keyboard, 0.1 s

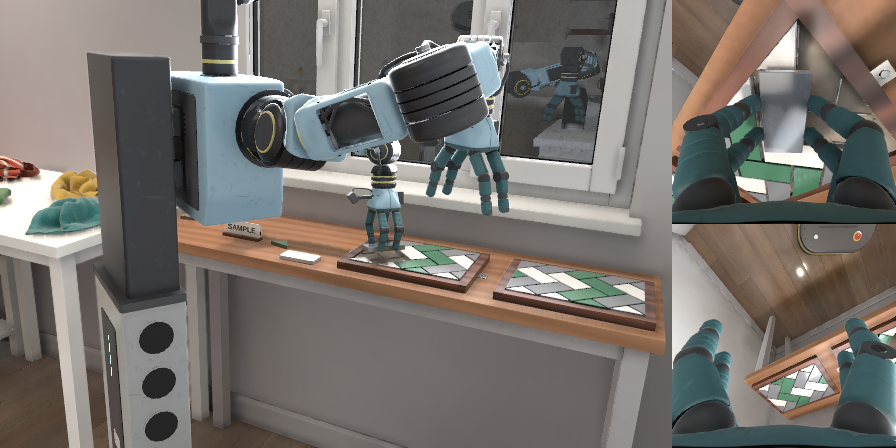R 221 231 968, 0 100 0, -53 0 85, 112, tips 19 -66 131, 19 66 131, -19 66 131, -19 -66 131. L 128 449 1376, 4 99 -14, -30 15 94, 39, tips 19 28 131, 19 -27 131, -19 -28 131, -19 28 131. Base. Camera 506, 1 28 96, 100 -3 0

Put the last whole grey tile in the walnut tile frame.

L> d1 x15
